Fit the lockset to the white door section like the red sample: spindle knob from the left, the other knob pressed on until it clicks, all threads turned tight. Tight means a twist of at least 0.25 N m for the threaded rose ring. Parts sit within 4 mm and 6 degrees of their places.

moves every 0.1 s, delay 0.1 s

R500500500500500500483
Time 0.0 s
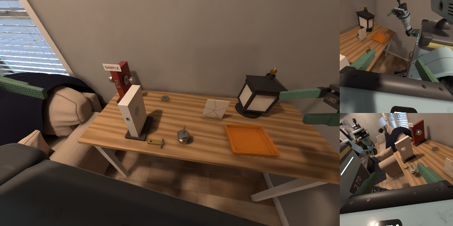C545 R572546302409532526534521592110e629585236 L439533281594535500505488401110e374589270

R497504506499502499500 L502500508500499500500
R491509515498505496472 L505500519499498499500
R485515525496507494500 L509500531498496498500
R482519531495509492489 L511500540498495498500
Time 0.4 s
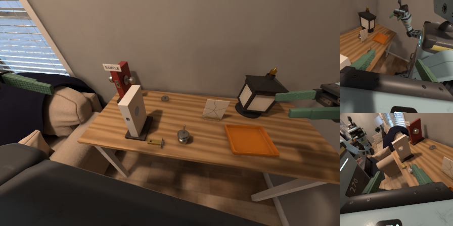C545 R569549307411536529539521590081e629584237 L440533286594534502507487401110e374588270

R480522536494511491500 L512500546498494498500
R479523537494512490489 L513500549497494498500
R478524538494512490500 L514501550497494498500
R478524538494512490489 L513503550498493498500
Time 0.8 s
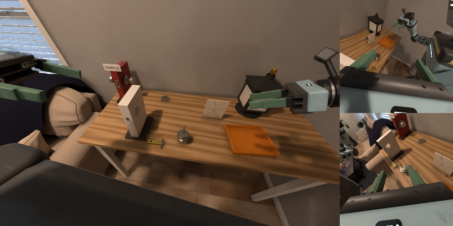C545 R560558321423551538555523581059e626582246 L446533306595532508514482402110e372584272

R478524539494513490500 L513505550498492500500
R478523538494513490494 L512508550498491502500e499484512
R479522537495512490500 L511511549498491503500e502485514
R480522536495512490500 L511513547498491504500e504487516
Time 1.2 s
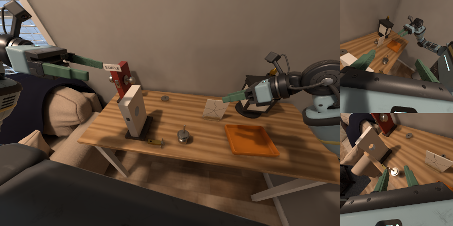C545 R550568337438565545571520568042e619579259 L451536327593534517524480405110e371577277

R482520531495511492500 L509512541498492504500
R485517525496509493500 L507510534498493503500
R491510516498506495500 L505506522499495502500
R496504507 L502503510
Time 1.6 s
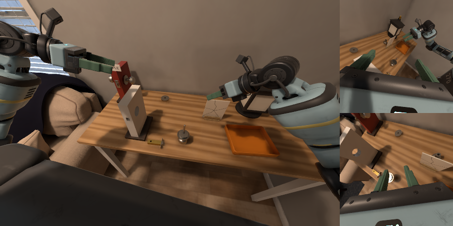C545 R542576349453574548581515556042e609576270 L454541343589539524535478409110e374573283

hold
R501500500500500500500
hold
R500500500
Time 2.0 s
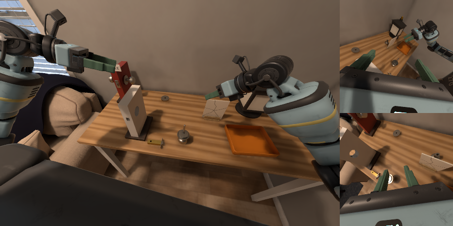C545 R542576350455575549582514555042e608575271 L455541344588539525536478409110e374573284

hold
B499499501
B496495507
B490488518
B483480530
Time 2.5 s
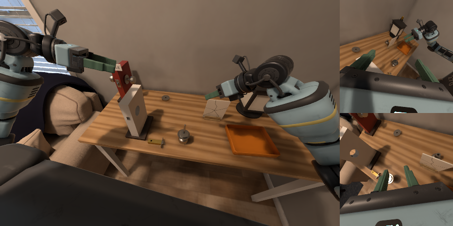C545 R542576350455575549582514555042e608575270 L455542344588539525536478409110e375572285

L502498496 B477473539
B473469545
B471467548
B472467548
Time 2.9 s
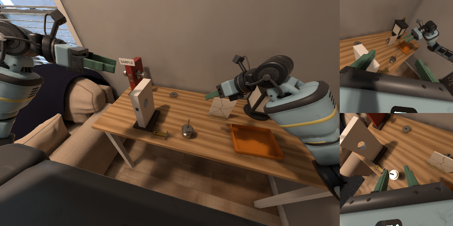C545 R542576350455575549582514555042e608575271 L455541344588539525536478409110e374573289

B475470544
B480475537
B485482527
B491490515
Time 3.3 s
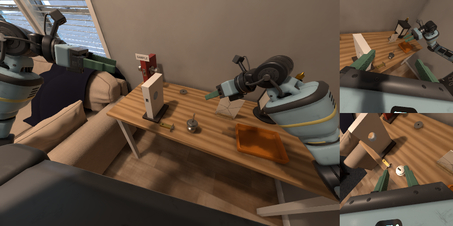C545 R542576351455574549582514555042e607575272 L455541344588539526536479409110e374573287

hold
hold
hold
hold
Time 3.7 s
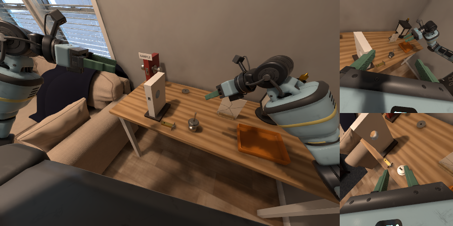C545 R542576350455575549582514555042e608575271 L455542344588539526536478409110e374573284

hold
hold
hold
hold
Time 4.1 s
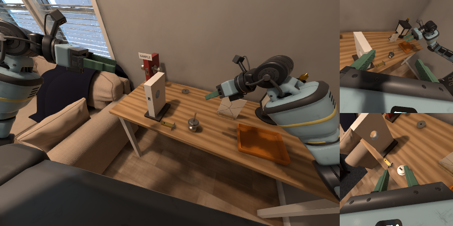C545 R542576350455575549582514555042e608575271 L455541344588539525536478409110e374573284

R497512500497502498500
R494525500495505496500
R491536500493507494500
R489540500493509492500
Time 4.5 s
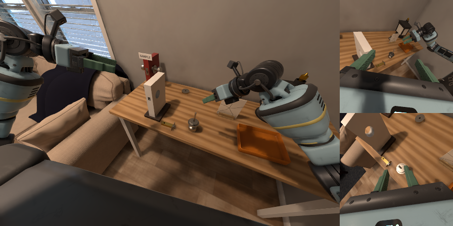C545 R540583350460579547585513550042e606576272 L455541344588539525536478409110e374573284

R489540499494511490500
R490537499496511490500
R492531499497510491500
R494524498498508493500
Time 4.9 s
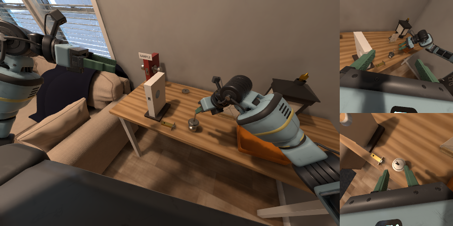C545 R536600350478586545593505536042e600580274 L455541344588539525536478409110e374573284

R497512499
R500504500500501498500
hold
R500500500500500500500
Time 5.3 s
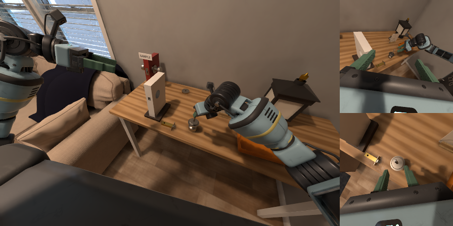C545 R535604350486588545595500531042e597581275 L455541344588539525536478409110e374573284

R500500500500501500500
R499503502499505500500
R498505504498509500500
R496508506498513500500
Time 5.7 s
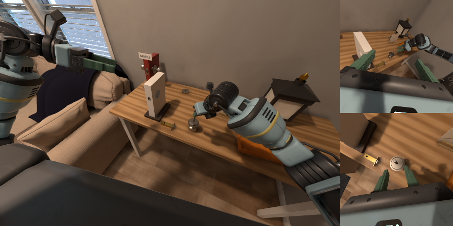C545 R535605350487588545596500528042e596581276 L455541344588539525536478409110e374573284

R496509507498516500500
R496511507497517500500
R497513508497517500500
R497515509498515500500
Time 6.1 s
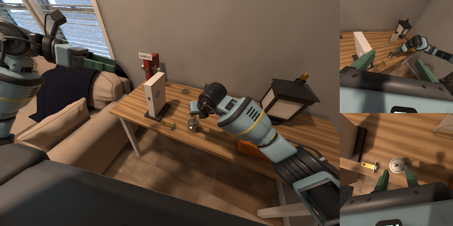C545 R533609353498590543600501503042e589582278 L455541344588539525536478409110e374573284

R498518509498511499500
R499519509499507499500
R500518508
R501514507500501500500
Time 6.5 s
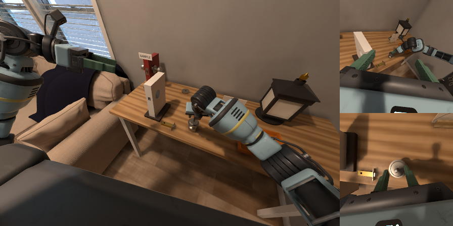C545 R532617357505591541599500489042e583583280 L455541344588539525536478409110e374573284

R501511505
hold
R500502500
hold
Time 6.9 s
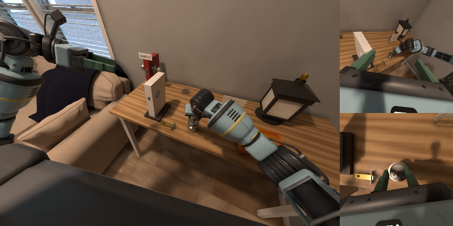C545 R533621359505591541599500488042e581584280 L455541344588539525536478409110e374573284

R500500500500500500460
hold
hold
hold
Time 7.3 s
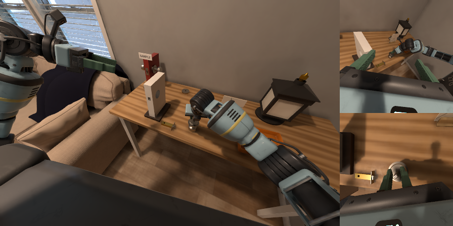C545 R533621359505591541599500488015e581584280 L455541344588539525536478409110e374573284

hold
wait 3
R500493500
R500486500
R500479501
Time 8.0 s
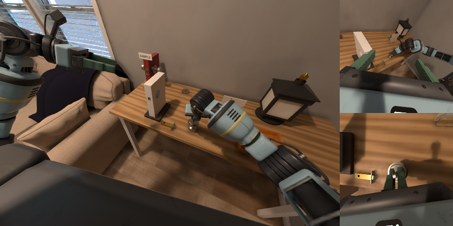C545 R533620359505591541599499488008e581584280 L455541344588539525536478409110e374573284

R500476500
R500477500
R499482500 L500500500497499499500
R499490500 L500500500482492495500
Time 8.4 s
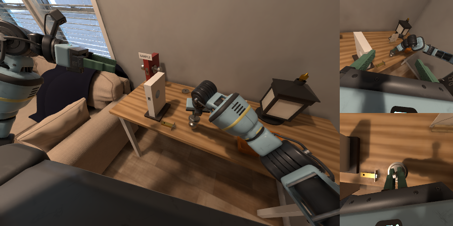C545 R533611359505591541599500488008e582580282 L455541344588539525536478409110e374573284

L500500500466485491500
L500500500458481488500
L500499500456480487500
L500500499456480488500
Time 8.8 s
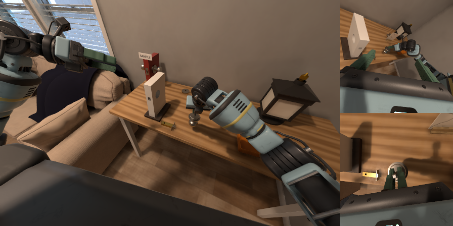C545 R532609359505591541599499488008e581579283 L455541344588539525546440435110e372569282

L500500500456481488500
L500500500456481487500
L499500500456480487500
L499499499456480488500
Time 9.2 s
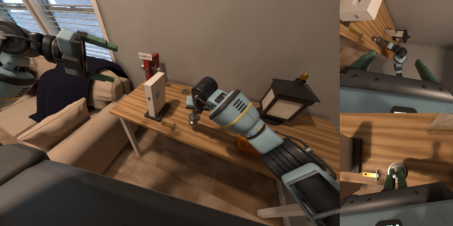C545 R532609359505591541599499488008e581579283 L455542344588539525541409500110e368564280

R501499499 L502500500458482489481
R505498499 L512505502472487496500
R510498499501500501500 L523511504487493505473
R515497499 L534515506494496512500
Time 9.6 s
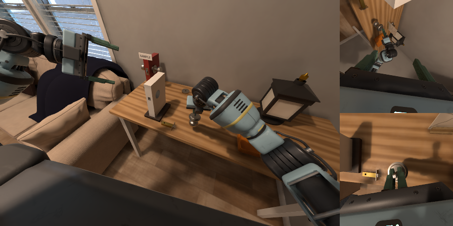C545 R533608359505591541599499488008e582579283 L457542345587541526521421557091e367560279

R518496498501499500500 L540518507494496514487
R519495498 L544519507493495515500
R519496498501499500500 L545520507493495516487
R519496498502499500500 L545520507493495517500
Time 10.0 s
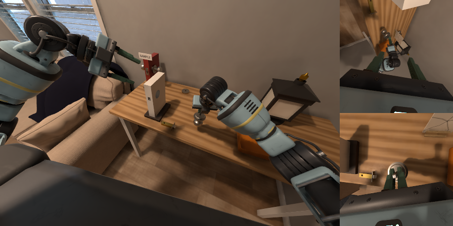C545 R540607358505591542599500489008e588579280 L473550347576560525531432566065e380560295

R520495498e514503492 L545520507493495517487
R521495498501499500500 L545519507493495516500
R520495498501499499500 L545520506493495516500
R520495498502499499500 L542522505493495516500
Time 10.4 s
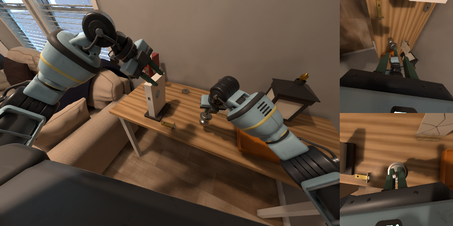C545 R549605358504590544600500491008e594580277 L492558351557579522541449575039e401557312

R519495498 L538524505494495517500
R519495497501499500500 L529529504496495517500
R519495497501499500500 L521534503499496517497
R520495498502499500500 L512540502500496517500
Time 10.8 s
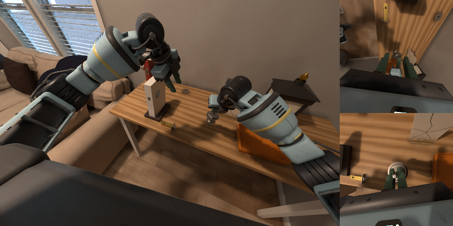C545 R557604357504589546600500492008e600579274 L508569353534592518546467583039e424552319

R519495498 L506544500501495517500
R520495498501499500500 L503546500502495518500
R519495498501499500500 L503546500502496518500
R520495498502499500500 L503545500502496518500
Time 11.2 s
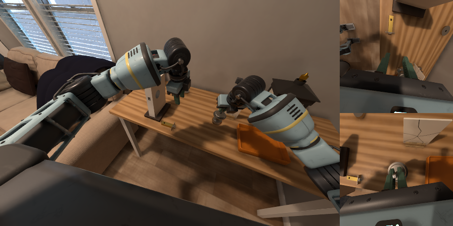C545 R566602356503588547600500493008e607579270 L512587354508598520547479586036e436554320

R520496498 L502546499502496518500
R520496498501499500500 L502545499502496517500
R519495498501499500500 L502544500502495517500
R519495498502499500500 L503543500502495517500
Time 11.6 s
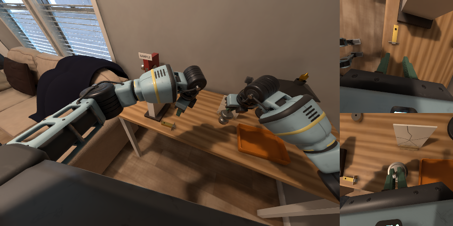C545 R574600356502587549600500495008e612578267 L513607353481596522546489588036e449559319

R517495498 L503540499502496517500
R515496498 L502534499501497514500
R512496498501499499500 L502527499501498511500
R507497499 L501515500501499506500
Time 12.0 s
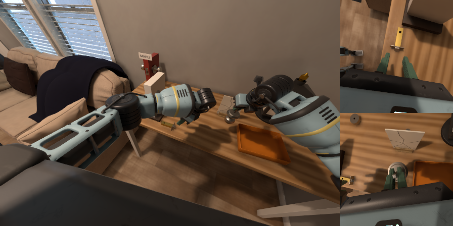C545 R581598355502586551600501496008e616577263 L514624353457588521542499591036e466565314

hold
hold
hold
L498508502
